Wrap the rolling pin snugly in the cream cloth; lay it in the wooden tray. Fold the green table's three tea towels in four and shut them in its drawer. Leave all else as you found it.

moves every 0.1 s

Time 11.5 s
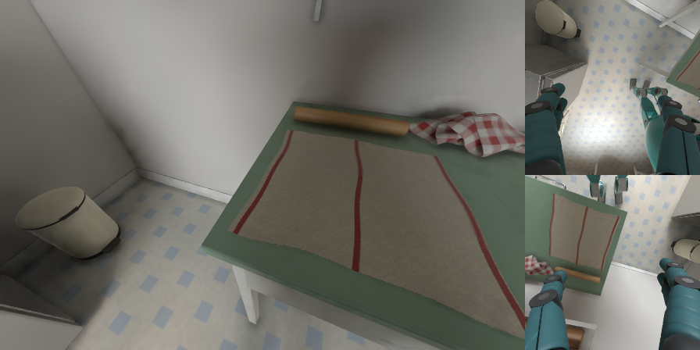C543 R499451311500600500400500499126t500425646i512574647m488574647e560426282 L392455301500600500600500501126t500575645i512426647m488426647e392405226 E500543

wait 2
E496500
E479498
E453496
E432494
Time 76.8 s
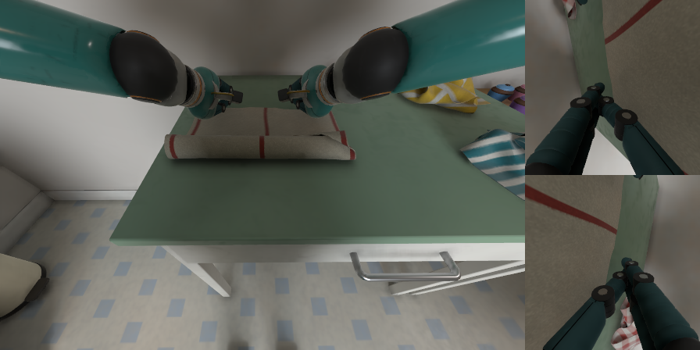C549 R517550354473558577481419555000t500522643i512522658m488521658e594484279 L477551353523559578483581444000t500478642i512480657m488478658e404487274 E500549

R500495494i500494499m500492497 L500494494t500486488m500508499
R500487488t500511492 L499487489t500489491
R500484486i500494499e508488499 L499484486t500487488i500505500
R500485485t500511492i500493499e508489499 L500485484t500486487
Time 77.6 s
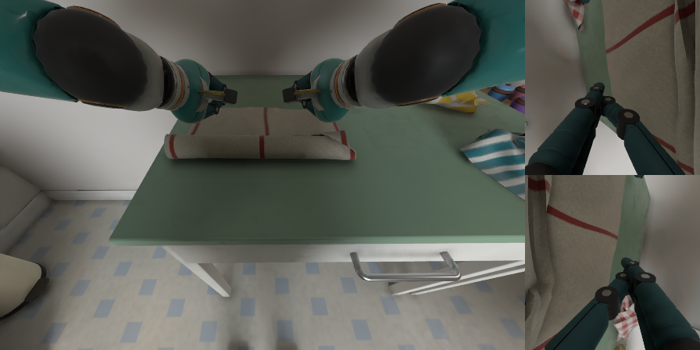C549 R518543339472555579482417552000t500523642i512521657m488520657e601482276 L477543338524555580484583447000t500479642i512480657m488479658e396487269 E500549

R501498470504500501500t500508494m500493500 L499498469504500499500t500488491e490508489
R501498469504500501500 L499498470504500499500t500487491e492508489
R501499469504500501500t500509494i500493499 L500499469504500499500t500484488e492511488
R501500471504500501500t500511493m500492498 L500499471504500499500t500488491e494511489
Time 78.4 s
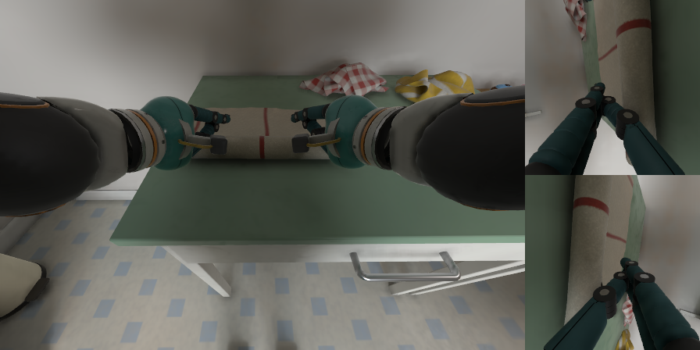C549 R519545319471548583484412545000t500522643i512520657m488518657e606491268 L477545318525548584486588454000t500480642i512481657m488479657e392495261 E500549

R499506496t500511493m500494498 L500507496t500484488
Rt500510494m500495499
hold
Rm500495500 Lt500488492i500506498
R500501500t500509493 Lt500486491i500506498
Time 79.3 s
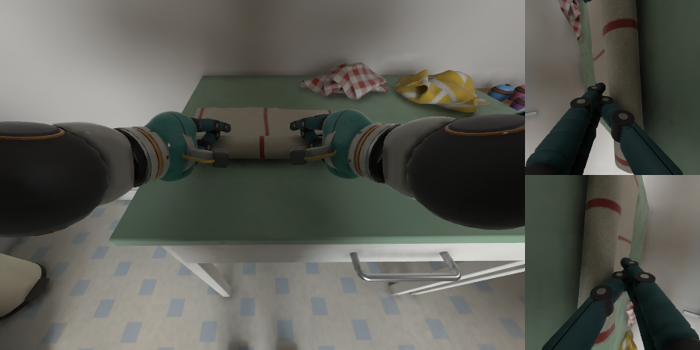C549 R519548318471548583484412545000t500522642i512520657m488519657e606493268 L477548317525548584486587454000t500478643i512482656m488478658e392497260 E500549

Rt500514488i500493499 Lt500486490i500507498m500509499
Rt500518486i500492499m500495499 Lt500486490i500506499m500511499
Rt500520485m500494499
R500503500t500522483 L500502500t500487491i500506500m500510498
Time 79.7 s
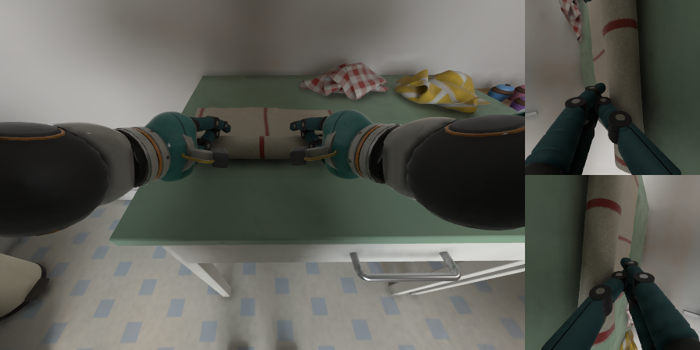C549 R519548318471548583484412545000t500522642i512520657m488521658e606493268 L477549317525548584486588454000t500477642i512482656m488478658e392498260 E500549

R500504500t500518487i500496500m500492499 L500503500t500488492
Rt500514490 L500503500t500490493i500510499m500508498
Rt500516488 Lt500491494i500508500m500508497
Rt500517487i500493499 Lt500492494m500508498
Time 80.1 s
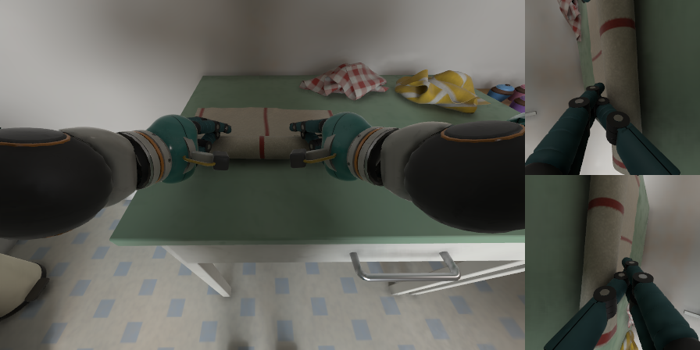C549 R519549318471548583484412545000t500523643i512522658m488521658e606493268 L477550317525548584486588454000t500476642i512480657m488480657e392498260 E500549

Rt500520485i500492499 Li500508499m500510498
Rt500522483i500493499 Lt500491494i500503500m500508499
Ri500494499 L500500500t500487490i500505499m500513498
R500500501t500514490i500491499m500490499 Lt500484488m500508499
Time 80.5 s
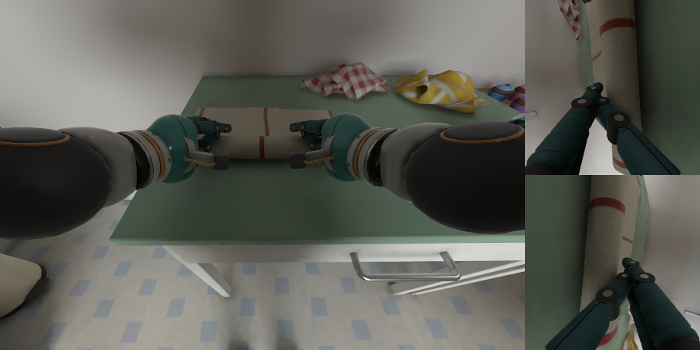C549 R519549318471548583484412546000t500525642i512523658m488523658e606494268 L477550317525548584486587454000t500476642i512478658m488480656e392498260 E500549

Rt500511492i500489499 Lt500487491m500512498
R500501500t500511493i500489498m500490498 L500501500t500487491i500506499m500511498
R500503500i500493498m500491498 L500503500t500488492i500507499
Rt500513491i500491498 L500504500
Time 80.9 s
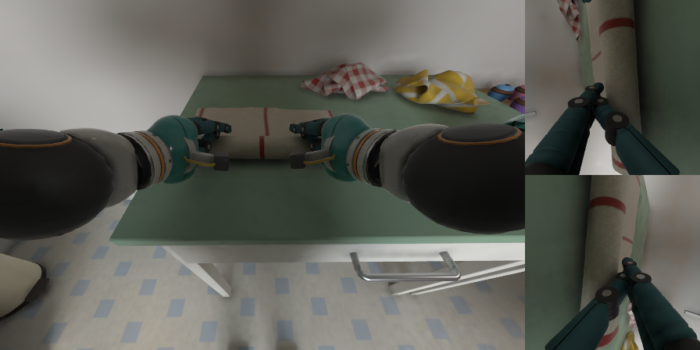C549 R519549318471548583484412545000t500523643i512522658m488520657e606494268 L477550317525548584486588454000t500475642i512479657m488480657e392498259 E500549

Rt500515489m500495499 Lt500489492
Rt500517487m500495499 Lt500487491m500512498
Rt500520485i500490499 Lt500485489
Rt500521483 Lt500483487
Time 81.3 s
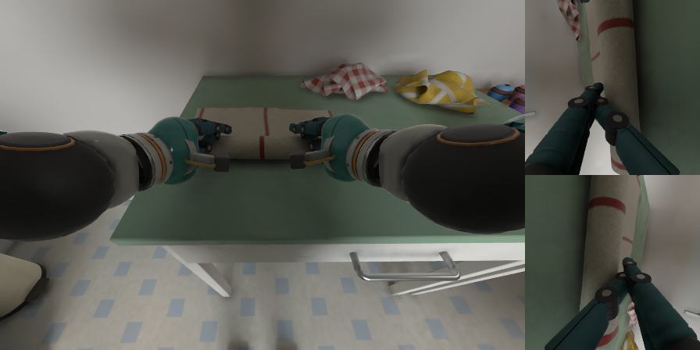C549 R519549318471548583484412545000t500524642i512523658m488520657e606494268 L477550317525548584486588454000t500475641i512479657m488479657e392499259 E500549

Rt500523481 Lt500481485m500512498
R500501500t500523480m500493499 Lt500479483i500508499
Rt500525478i500490499 Lt500478481
R500501501t500526476 L500500501t500477480
R500501505t500528474 L500500506t500483487
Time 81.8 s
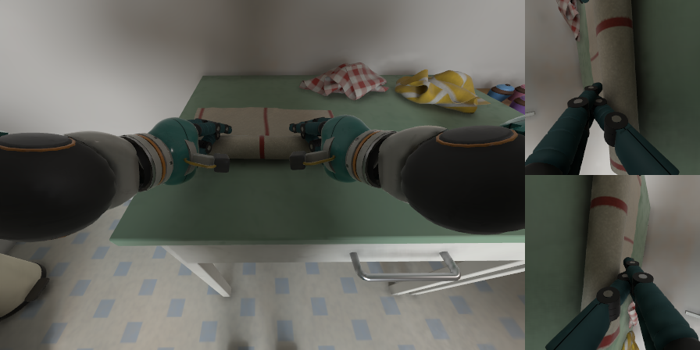C549 R519550318471548583484412545000t500526641i512525658m488521657e606494268 L477551317525548584486588454000t500473640i512477657m488478657e392499259 E500549

R500500510t500529472 L500500510t500482485m500513498
R500500513t500530470i500490499m500492499 L500500512t500480483e503495506
R500499513t500526475 L500500513t500479482
R500499512t500514489 L500500512t500477479
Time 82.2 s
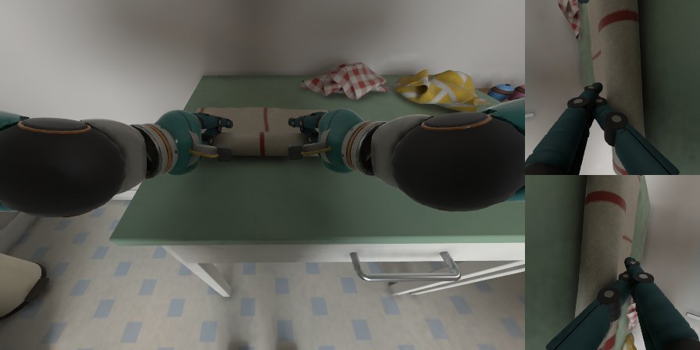C549 R519550323471548583484412545000t500527640i512526658m488523657e605493269 L477550322525548584486588454000t500473640i512477657m488478657e393497261 E500549

R500500512t500510492 L500500512t500475478
R500500512t500510492e497495505 L500501512t500474476
R500501512t500513490i500489499 L500500512t500473474
R500502512t500516488i500489499 L500499513t500485488
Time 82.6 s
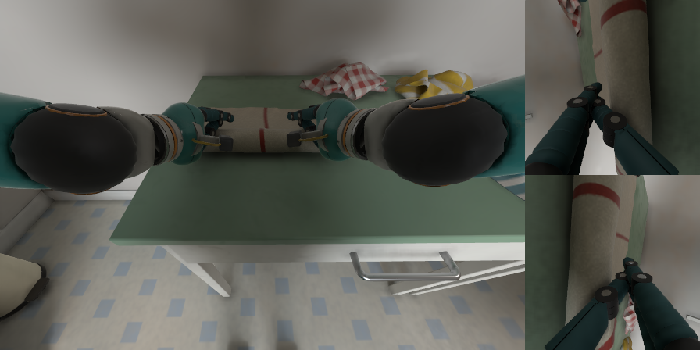C549 R519549328471548583484412545000t500524642i512523658m488520657e604491271 L477550327525548584486588454000t500472639i512476657m488477657e394496263 E500549

R500503512t500518486 L500500513m500514498
R500503512t500520484 L500500512t500487490
R500502511t500521483i500490499 L500501512t500484488e503496505
R500502507t500522481 L500502508t500483486
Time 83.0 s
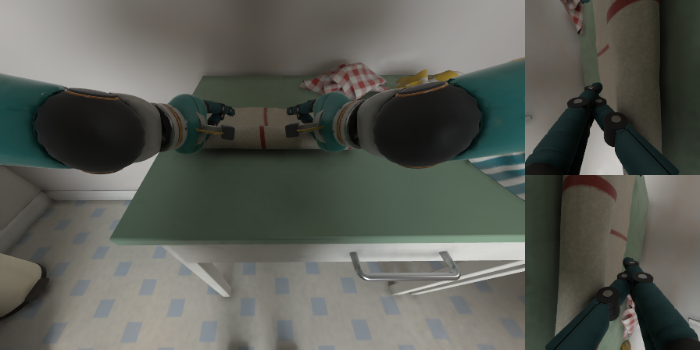C549 R519549333471549582484413546000t500526641i512524658m488521657e603490272 L477550332525548584486588454000t500474640i512477657m488478657e395495265 E500549

Rt500524479i500490499 Lt500481484
Rt500525478 Lt500479482
Rt500526476 Lt500478480
Rt500527474i500490499 Lt500476478
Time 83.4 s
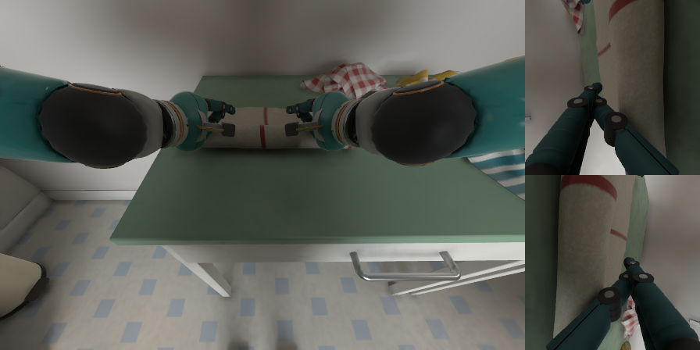C549 R519549334471548583484413546000t500527640i512526658m488523657e603490272 L477549333525549584486587453000t500473640i512477657m488477657e396494265 E500549

R500501501t500528472 Lt500475477
Rt500529470 Lt500474475
Rt500530469 Lt500473473
R500501504t500530468 L499502503t500472471
R500501508i500489499 L499502507t500471469
R500501511t500530467 L499502511t500470468
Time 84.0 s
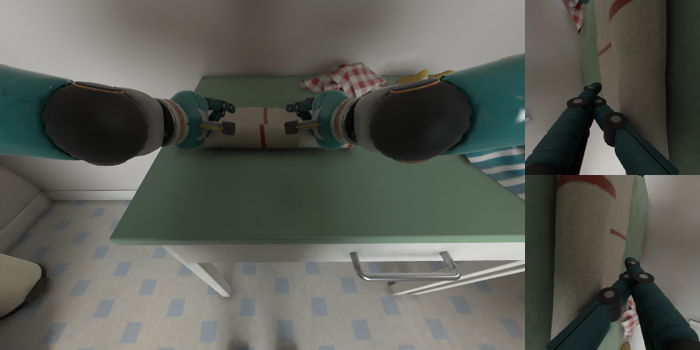C549 R518549335471548583484413546000t500528639i512527658m488523657e602490272 L477549335525549584486587453000t500472639i512476657m488476657e396494266 E500549

R500502513e496497504 L499502511t500469466
R500502513t500530466 L499502511
R500502512t500530466 L499502511t500469466m500515498
R501503512 L500503512t500469465
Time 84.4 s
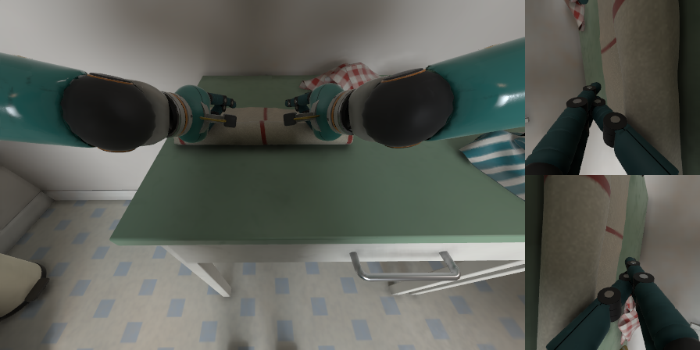C549 R518549340471549582484413546000t500529639i512527658m488524657e601489274 L476549339525549584486587453000t500471639i512475658m488475657e397493267 E500549

R501503513 L500502512
R500503513 L499502511t500469465
R500504513t500530467 L499503511
R501504512 L500503512e505498504
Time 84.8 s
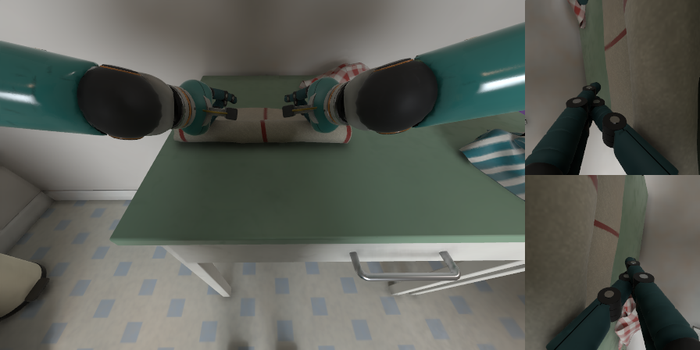C549 R518549346471549582483413546000t500529639i512527658m488524657e599488275 L476549344525549584486587453000t500470638i512474658m488474658e399493268 E500549

R501504512 L500503512
R501504513 L499502511501500500500t500470465
R500504512e495502502 L499502511
R500504509e496502502 L500502509t500469464
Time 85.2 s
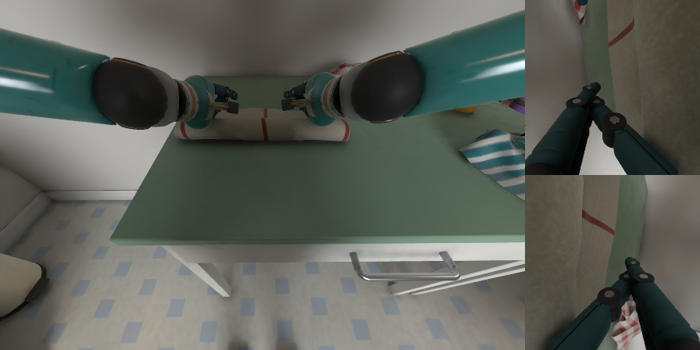C549 R518549351472550582483413547000t500529639i512527658m488524657e597487277 L476549349525549583486587453000t500470638i512474658m488474658e401491270 E500549

R500504505502500501500
hold
hold
hold
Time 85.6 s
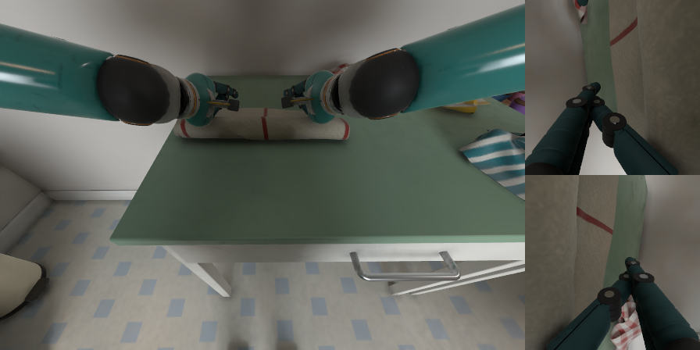C549 R518549352471550582483413547000t500529639i512527658m488524657e596486277 L476549350525549583486587453000t500470638i512474658m488474658e401491271 E500549

L499503500
hold
Rt500530468
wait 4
Rt500530467
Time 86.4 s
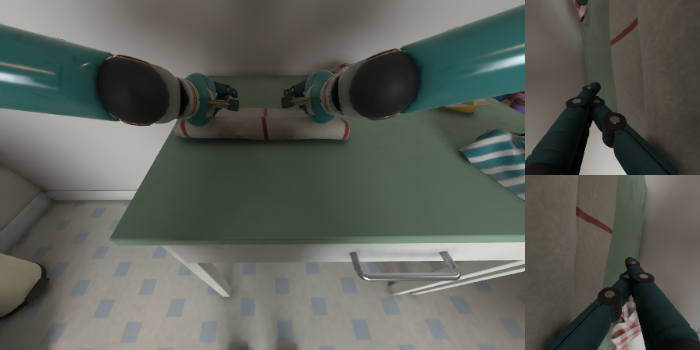C549 R518549352471550582484413547000t500529639i512527658m488524657e596486277 L476549350525549584486587453000t500470638i512474658m488474658e401491271 E500549

R501503499 L500502499
R501499499 L500497499
R501493499 L499492499
R500488500 L500488499t500477477
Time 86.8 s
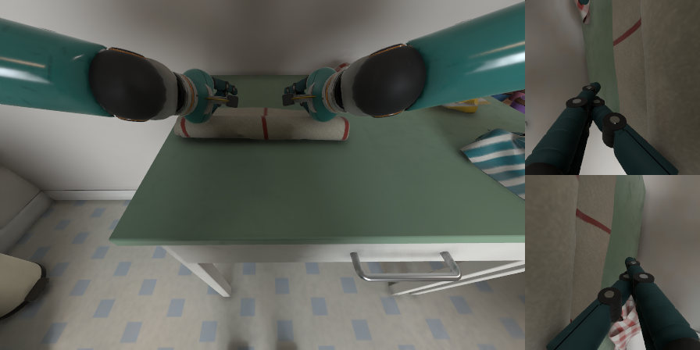C549 R518546351471549582484413546000t500529639i512527658m488524657e597486277 L476546350525548584486588454000t500470638i512474658m488474658e400490270 E500549

R500488497t500516487 L500488496t500487489
R500493488t500510492 L500492488t500490492
R500496481t500509493 L500496481t500491493i500511498m500515497e493497496
R500497478t500509494i500489498m500492498 L500497478m500513497
